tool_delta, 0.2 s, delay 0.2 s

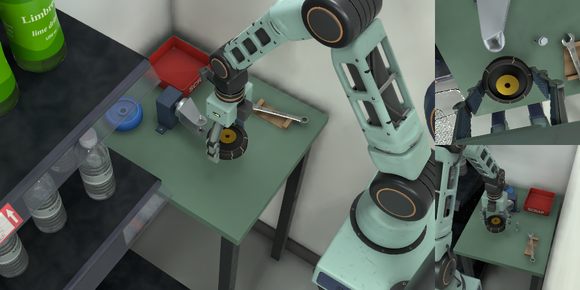R 48 1203 833, 0 100 0, 57 0 82, 96. Camera 1287, 2 83 56, 100 -2 0

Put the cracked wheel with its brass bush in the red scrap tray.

R519515449500500520491
